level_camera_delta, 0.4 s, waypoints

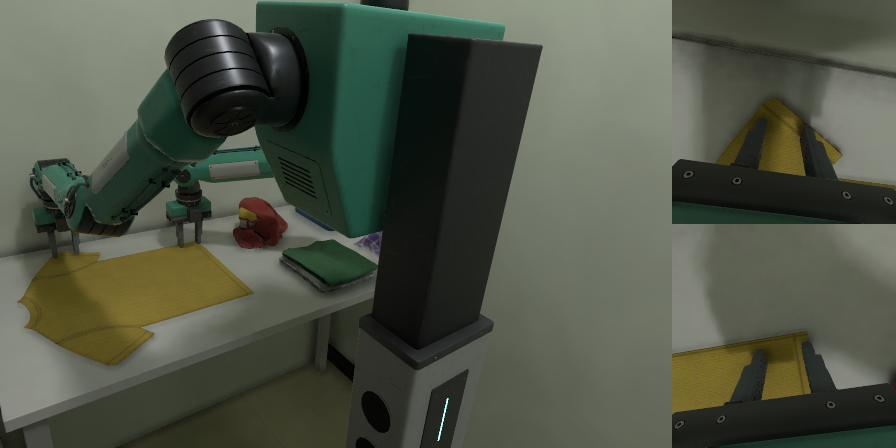R -362 586 1198, -3 100 5, 78 0 62, 39. L -641 583 1078, -4 100 6, 79 0 61, 37. Base. Camera 603, 3 38 92, 100 -9 0

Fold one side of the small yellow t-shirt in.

R500504500 L500506500 B500500500
